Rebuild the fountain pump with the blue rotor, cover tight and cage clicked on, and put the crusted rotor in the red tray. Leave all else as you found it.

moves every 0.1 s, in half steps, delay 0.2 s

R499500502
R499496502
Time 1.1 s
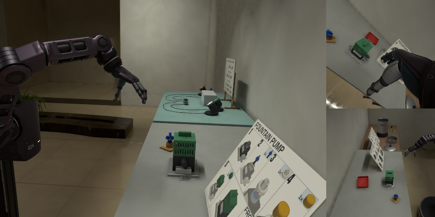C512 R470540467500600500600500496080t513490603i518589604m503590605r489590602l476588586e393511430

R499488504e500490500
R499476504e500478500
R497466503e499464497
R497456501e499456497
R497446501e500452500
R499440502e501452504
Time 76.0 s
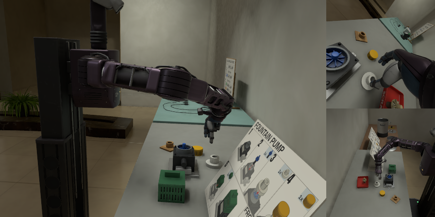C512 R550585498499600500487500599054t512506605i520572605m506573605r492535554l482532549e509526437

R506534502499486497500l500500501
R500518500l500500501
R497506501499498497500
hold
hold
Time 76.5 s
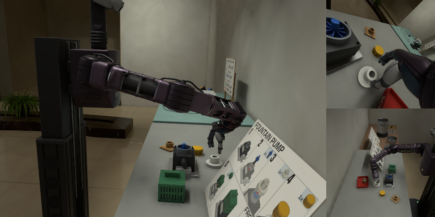C512 R555595499500600501470499595054t512506605i520572605m506573605r492534555l482532550e511532445

R500516500e502504507
R500532500e502514513
R499544502e500524517
R499542504e499526516
R497538503
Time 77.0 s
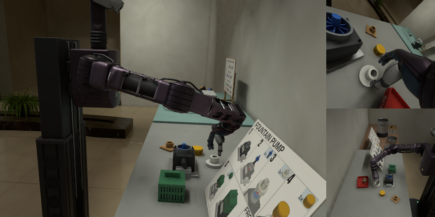C512 R555599499500600500469500595054t512506605i520572605m506573605r492534555l482533550e511534447

R499528502
R499518502
R499506502
R497502501
hold
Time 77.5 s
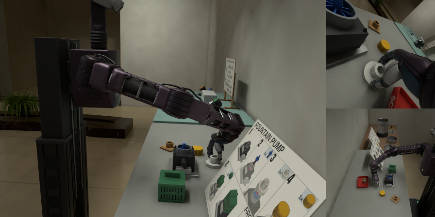C512 R555606499500600500470500595054t513506605i520572605m506573605r492534555l482533550e510538450

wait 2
Rt500504500i500495500m500495501
hold
Rt500504500i500495500m500495500
Rt500504500i500495500m500495500
Rt500504500i500495500m500495500
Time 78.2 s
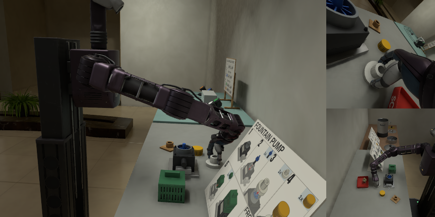C512 R555607499500600500470500595046t513509605i520568605m506568606r492534555l482533550e510538449

Rt500504500i500495500m500495500
Rt500504500i500495500m500495500
Rt500504500i500495500m500495500
Rt500505500i500495500m500495500
Rt500500499i500497500m500499500
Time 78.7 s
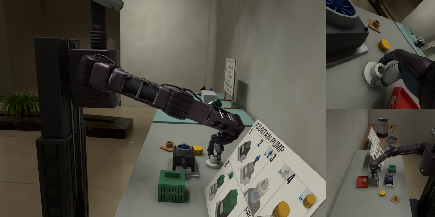C512 R555607499500600500470500595034t513514605i520561605m506561605r492534555l482533550e510538449

Rt500507499m499497499l500500499
Rt501514498i499495499m499495498r500500498l501500498
Rt501519496i499493498m499492497
Rt501517496m500492497r500500497l501500498
R499486502t501518496i499490498m500490497l501500498
R499460502r500500498
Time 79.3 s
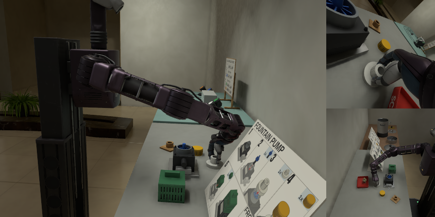C512 R555607499500600500470500595030t513517604i520559605m505559605r492534553l483533548e510538449

R499432502r500500498l500500498
R497412501e505444472
R496402501500498500500r500500498l500500498
R494396500500496500500
R484408499499482502500r500501498l500501498
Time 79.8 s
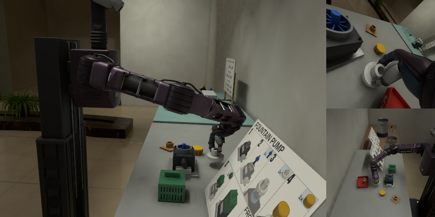C512 R555594499501600500469500595029t513516605i520558606m505559605r492533551l483533546e511529444

R468428493499464502500
R455454491499448502500e501468498
R449476489500442500500r499501499l500501499e505464504
R447492488500438500500e506464508
R446500490500438500500
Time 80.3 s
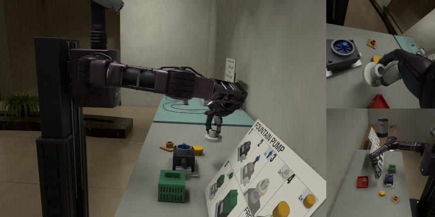C512 R549576497500600500447500585029t513516605i520558606m505559605r492534548l482534544e511519442

R448502491499438502500
R449502489499440502500r500501499l500501500e506444525
R449502489499440502500e505430534
R447502488500440500500e502438530
R447502488498440499500e501452528
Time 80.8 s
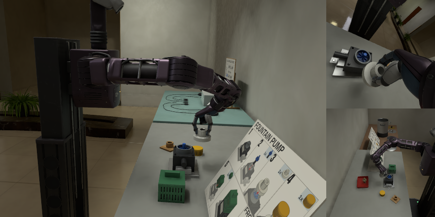C512 R537576494500600501412500548029t513516605i520558606m505559605r491535547l482535543e512508446

R449500489498440499500e500462523
R451502489497444501500e499470521
R456502491499448502500e498472518
R467500493500462500500e499484510
R480498497500478500500
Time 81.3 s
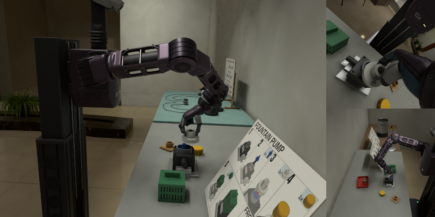C512 R525577491500600500400500501029t513516605i520558606m505559605r492536547l482535543e512499451

R492498499500492500500
hold
R497500503
hold
hold
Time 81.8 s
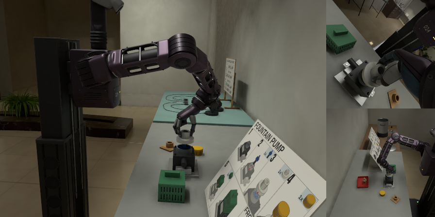C512 R522577490500600501401500487029t513516605i520558606m505559605r492536547l482535543e512498451

R496512501
R493526502
R493530502
R497526503
R499524502
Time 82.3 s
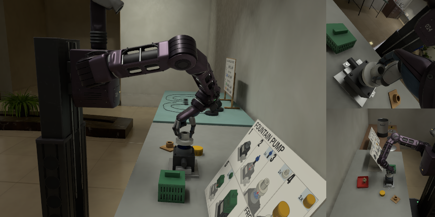C512 R521580490500600501401500487029t513516605i520558606m505559605r492536547l482535543e512500451

R499522502e505510510
R497514501e504506508
R497504503
hold
hold
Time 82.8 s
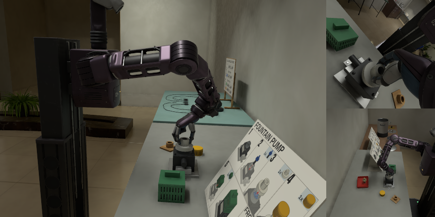C512 R521585490500600501401500487029t513516605i520558606m505559605r492536547l482535543e513502452

R499502504500514500500
R501502504500536500500
R499504504500570500500e487518445
R499504504500600500500e474534409
R499504502500616500500e459548384
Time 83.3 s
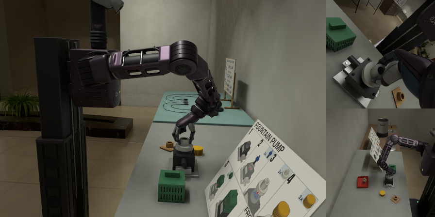C512 R521585490500600500400500501029t513516605i520558606m505558605r492536547l482535543e512504448

R499504502500622500500t500518496i498491497m500492498e448556381
R499504502500622500500
R499502502502622501500
R500502500502616501500
R500504500501610498500e457478452
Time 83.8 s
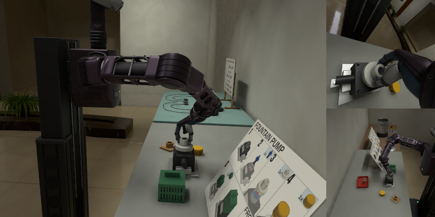C512 R521585490500600499443501582029t511516604i520557605m505559605r492536547l482535543e501511423

R500504500501588498500t504518496m500491497
R500502500503564499500
R500502500502542501500
R500502500501534503500
R498502499499534502500e507456523
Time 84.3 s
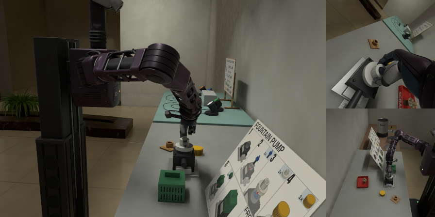C512 R521585490501600500512500599029t511517604i520558605m506560606r492536547l482535543e496503418

R496502501499532502500
R496502501500534500500
R496504501500546500500
R496504501500574500500t506517496
R498504499500600500500
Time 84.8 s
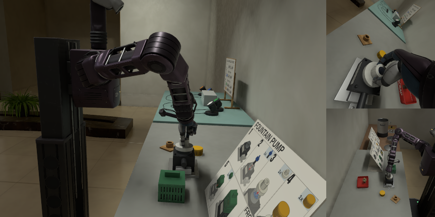C512 R521585490500600500538500593029t510517604i520558605m506560606r492536547l482535543e494505416

R498502499500616500500e506584506
R498502499501618498500e534552535
R497502501503606499500e549528555
R494502504503592499500e566478578
R494502506501586503500
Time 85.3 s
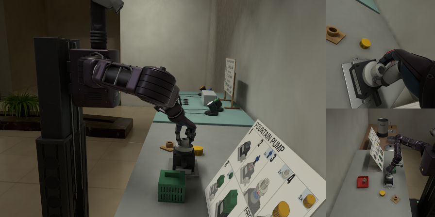C512 R521585490500600500594500535029t513517604i520559605m506560606r492536547l482535543e497522418

R494502504499594502500e586352674
R495502502497606501500t504515497i499488497m499488496e566356694
R496500501496616499500e538400678
R496502501497616501500e516452630
R495502502499602502500e504466599
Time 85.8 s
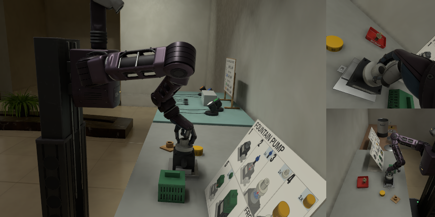C512 R521585490500600501591500459029t512518604i520559605m505561605r492536547l482535543e512497452

R495500502499580502500
R494500504500548500500
Rt500516496m500490497
hold
hold
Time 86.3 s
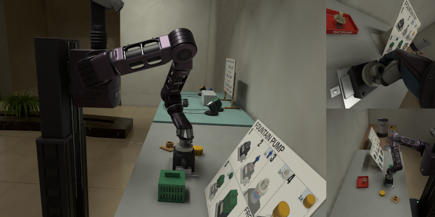C512 R521585489500600500547500412029t515517604i520559605m505560605r492536547l482535543e512493465

R496500505t500508499i499494499m500495499
Rt501500500i500499500m500499500
Rt500498500i500502500m500502500
R496500505500498500500t500496500i500504500m500504500
R498500506500486500500t499492500i500509500m500509500r500500501l500500501e497488509
R501498504500466500500t499494500i499509499m500509499r500497503l500500503
R501498503498432499500t499496500i499506500m500505500r500498505l500499503
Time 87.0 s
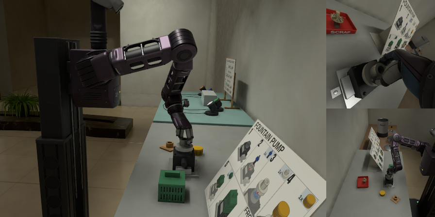C512 R521585490500600500548500412036t514514604i521563605m505564605r492536547l482535543e512493465

R500498500500402500500t499499500i499501500r500499503l501498505e494496445
R498500499500384500500i500499500m500499500r500500502l501498503e492514406
R498500499500380500500r500500502e485520385
R498500499500380500500l500500501e469532362
R497498501500380500500r500500502l500500502e452540346
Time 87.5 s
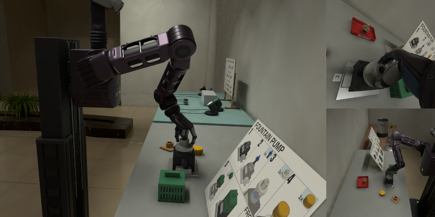C512 R521585490499600500593501462048t513509604i520569605m505570605r492534552l482533548e510492452

R497498501501378498500r500500502e435548344
R498498499501380498500e432538373
R500500500501378498500r500500501e443516413
R500500500502384501500e469482466
R501498503503412499500
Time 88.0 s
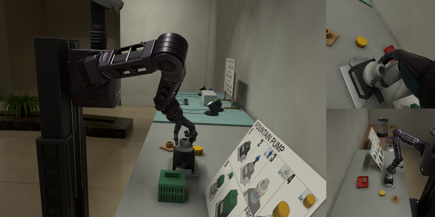C512 R521585490500600499582501557047t513509604i520569605m505570605r492533555l482533550e498500422

R503496503503448499500e503470516
R501498503502470501500e503484510
R500498500499474502500e502496507
R500500500500474500500e501500503
R501498503500474500500e499508496
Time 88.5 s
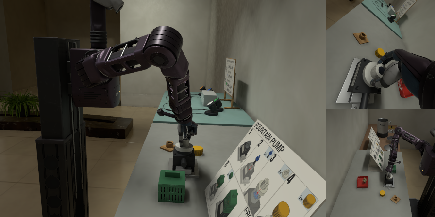C512 R521585490500600500538500592047t513509604i520569605m505570605r492533555l482533550e498495423

R501500504500474500500
R499500504500472500500
R497500501500468500500
R497500501500444500500e485592463
R497500501500416500500
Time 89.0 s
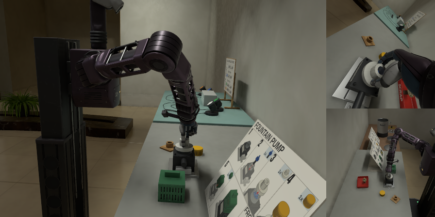C512 R521585490500600500517500599047t513509604i520569605m505570605r492533555l482533550e496503419

R497500501500394500500
R499498502500384500500
R499498504500382500500e556516572
R499498504500378500500e559494586
R499498504499378497500
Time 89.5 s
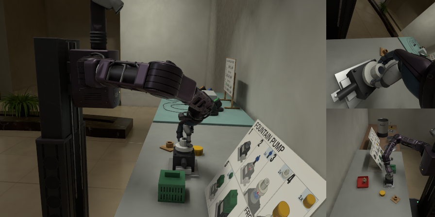C512 R521585490500600500445500584047t513509604i520569605m505570605r492533555l482533550e502518424

R499500502499378497500
R499500502496392499500e544430612
R500500500496412499500e533420602
R503498499497446497500
R499500497498474499500e505482527
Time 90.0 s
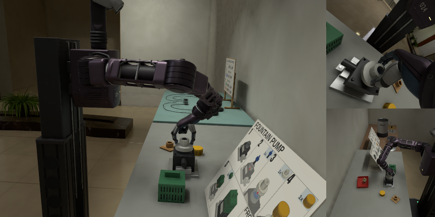C512 R521585490499600501400499504047t513509604i520569605m505570605r492533555l482533550e513508447

hold
hold
hold
Rt500505500i500495500m500495500
hold
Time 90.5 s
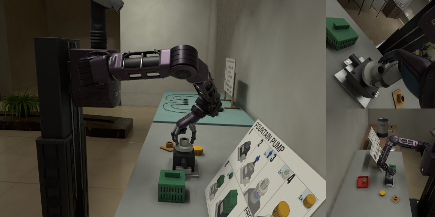C512 R521585490500600500401500487047t513509604i520569605m505570605r492533555l482533550e513506450

Rt500505500i500495500m500495500
Rt499504500i500495500m500495500
Rt499504500i500496500m500495500
Rt500504500i500495500m500495500
Rt500504500i500501500m500498500
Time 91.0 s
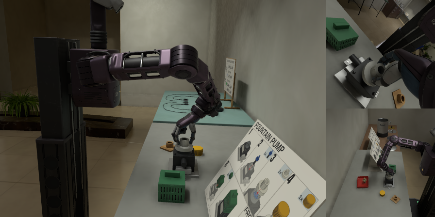C512 R521585490500600500401500487035t513515604i520562605m505563605r492533555l482533550e513506450

Rt501506499i500498500m500498499
Rt501514497i499494499m500494498r500501498l500500498
Rt502521495i499490498m499490497r500500497
R497498503500504500500i499490498l501500498
R497498503500518500500t502521494i499488497m500489496r500500498l501500498
R497498503500540500500r500500498
R497498503500574500500r500500498l500500498e483498450
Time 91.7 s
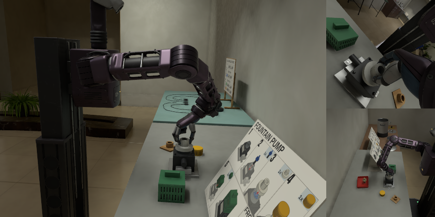C512 R521585490500600500400500491029t512518604i520561605m505560605r492534552l482533548e513506450

R497500501501602498500i498489498m499489497r500500498l500500498e472508421
R497500501500618500500e457530392
R497498501500620500500i498490498m499490497r500501498l500501498e447534389
R499500502502622501500e443528400
R499500502501622498500
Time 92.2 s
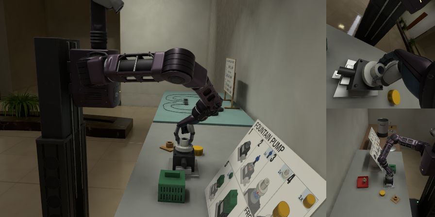C512 R521585490500600500424500565029t512517604i520560605m505559605r492534549l482533545e506510431

R499500502501622498500e446484431
R499500502500610500500r500501499l500501499
R499498504502578501500
R499498504502548501500
R499500504500530500500
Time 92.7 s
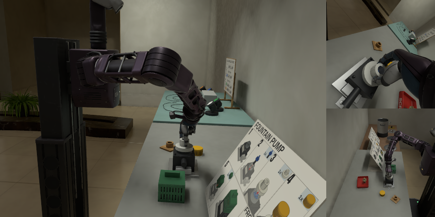C512 R521585490500600500504500600029t512518604i520560605m505560605r492535548l482535543e496505418

R499500504500528500500t504522494r499501499
R497498503500526500500e508454526
R495498502500526500500e497488501
R497500503500526500500
R497500503500528500500
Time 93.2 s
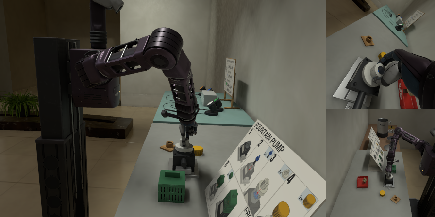C512 R521585490500600500528500596029t511517604i520560605m505559605r491536547l482535543e497496422

R497500503498538499500
R497500503497566501500
R497500501498596499500
R499500502501616498500e501588498
R499498502501618496500
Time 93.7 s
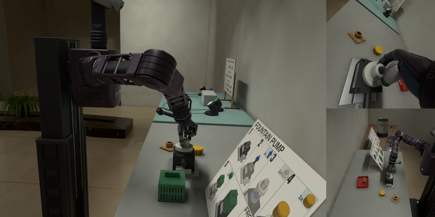C512 R521585490499600500566501576029t510518604i520560605m505560605r491536547l482535543e492514412

R499498504501606498500e547536554
R498498506500594500500e567480576
R497500508499586502500t506521494
R498500506497594501500e588352670
R499498504496604501500e568352690
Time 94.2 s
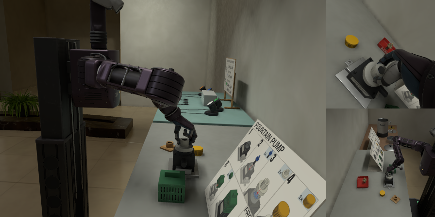C512 R521585490499600502600501501029t510518604i520560605m505560605r491536547l482535543e503516426

R499498502494614498500t508520495i499489497m500488496e542390679
R499498502496618499500e516438639
R499498502498604499500e504458605
R499498504497582501500e500474568
R499498504497550501500
